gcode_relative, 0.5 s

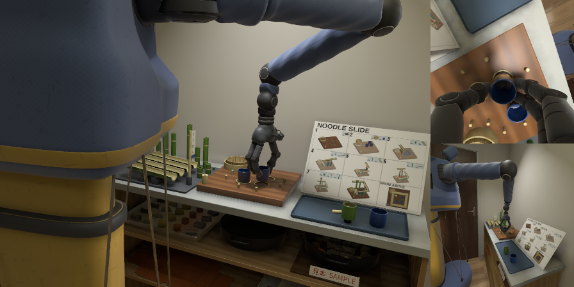R 641 -370 898, -1 -1 -100, -76 65 0, 41, tips 0 -32 176, 15 32 178, -15 31 178. Base. Camera -751 -499 1341, 94 22 -24, 23 -97 3

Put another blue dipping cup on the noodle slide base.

G91 G1 X0.3 Y0.2 Z-2.2 A0.0 B0.0 C0.0 S26.2
